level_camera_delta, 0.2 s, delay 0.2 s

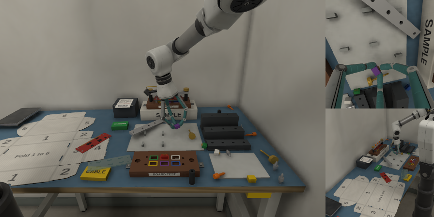R 42 386 693, 21 97 10, 64 -21 74, 15, tips 0 -17 199, 6 4 196, -14 9 199. Base. Camera 435, -2 41 91, 100 4 0

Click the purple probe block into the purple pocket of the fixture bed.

R508485466519533484485t500509497i497498499m509488495 B500500500
